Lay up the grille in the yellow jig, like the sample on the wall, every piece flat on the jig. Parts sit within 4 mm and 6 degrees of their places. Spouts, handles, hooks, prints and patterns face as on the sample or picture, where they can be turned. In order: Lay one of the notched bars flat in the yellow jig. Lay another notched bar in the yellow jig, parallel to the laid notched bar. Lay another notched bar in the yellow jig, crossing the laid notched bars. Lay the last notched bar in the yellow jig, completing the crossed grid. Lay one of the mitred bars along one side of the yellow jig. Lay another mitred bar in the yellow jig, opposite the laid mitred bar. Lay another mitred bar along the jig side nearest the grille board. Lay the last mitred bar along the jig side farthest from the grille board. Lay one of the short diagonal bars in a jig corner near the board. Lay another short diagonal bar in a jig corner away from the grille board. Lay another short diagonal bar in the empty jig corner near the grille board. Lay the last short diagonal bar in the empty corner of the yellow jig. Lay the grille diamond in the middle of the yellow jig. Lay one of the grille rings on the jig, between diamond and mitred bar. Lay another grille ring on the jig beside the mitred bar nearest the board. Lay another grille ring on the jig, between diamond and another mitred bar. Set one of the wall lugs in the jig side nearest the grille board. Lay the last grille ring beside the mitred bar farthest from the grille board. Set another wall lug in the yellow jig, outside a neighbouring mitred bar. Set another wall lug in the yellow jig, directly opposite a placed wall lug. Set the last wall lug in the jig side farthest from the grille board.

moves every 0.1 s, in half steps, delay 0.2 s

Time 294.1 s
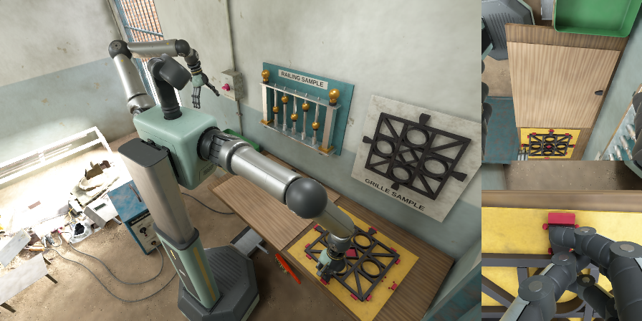C539 R563753368497600499429498571000t500517641i523500634m500527646r477500633e527617351 L438644569517598494574491567126t500576645i523426647m500426647r477426647e352567549

Rt500493500i500504497m500501495
Rt500495501i500502496m500500497r500502499
R498494503t500497502m500499498
R499484509501500498500
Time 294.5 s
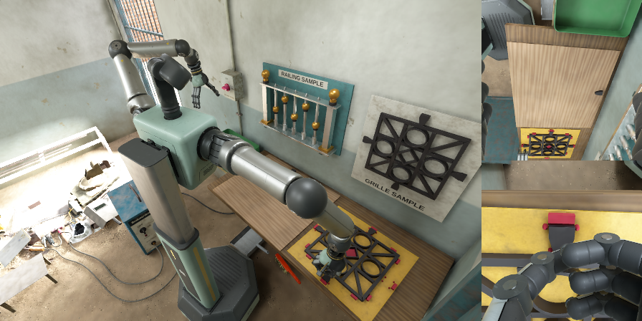C539 R563753368497600499429498571000t500502642i523510611m500514611r477510609e527617351 L438644569517598494574491567126t500576645i523426647m500426647r477426647e352567549

R498474527502500497500m500499499
R494470551503502495500e486494492
R494472578506502494500m500499499e489502491
R495476603508502491500t500501500
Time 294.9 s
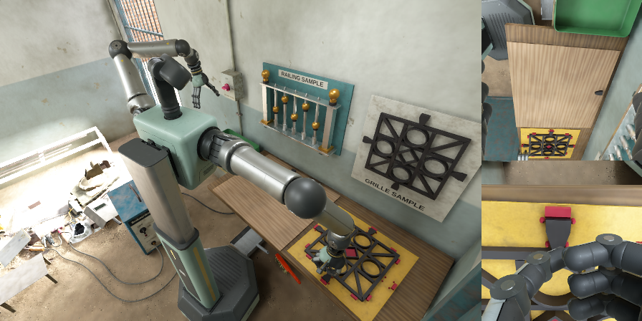C539 R563750370498600500429499571000t500499644i523511608m500513609r477511608e526616351 L438644569517598494574491567126t500576645i523426647m500426647r477426647e352567549

R495484614509502489500t500501501m500499500
R495492622511502490500m500499500
R494494623511500490500
R493496621509502489500
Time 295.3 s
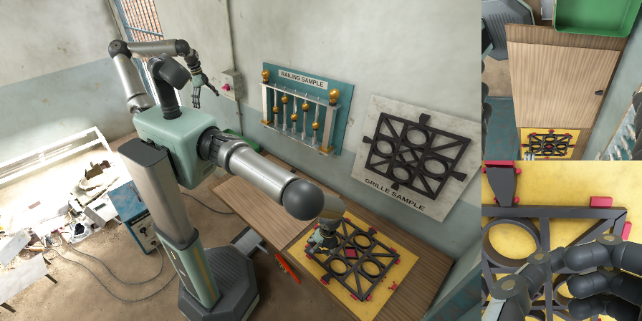C539 R562746391505600505431499572000t500499645i523511608m500512608r477511608e526617350 L438645569517598494574491567126t500576645i523426647m500426647r477426647e352567549

R492498620509502489500
R493498621509502489500
R494496623511502490500
R494498623511502490500
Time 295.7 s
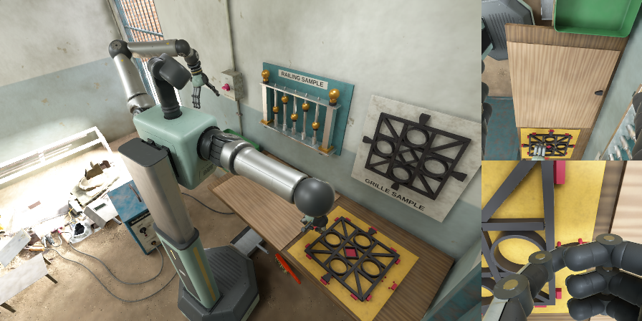C539 R562746418513598512431500573000t500500645i523511608m500511608r477511608e534622357 L438645569517598494574491567126t500576645i523426647m500426647r477426647e352567549

R493498621509502489500
R492498622509502489500
R495498622510502487500
R495498622510502487500
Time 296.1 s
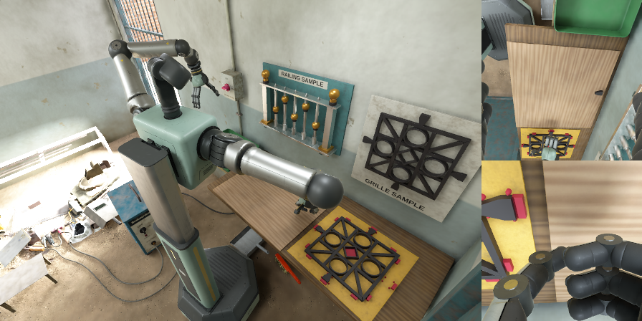C539 R561746445520596519432500574000t500500645i523511608m500511608r477511608e545631370 L438644569517598494574491567126t500576645i523426647m500426647r477426647e352567549

R493498621509500489500e540534598
R493498621509502489500e534534604
R495496622510502487500e525534607
R492498620509502489500
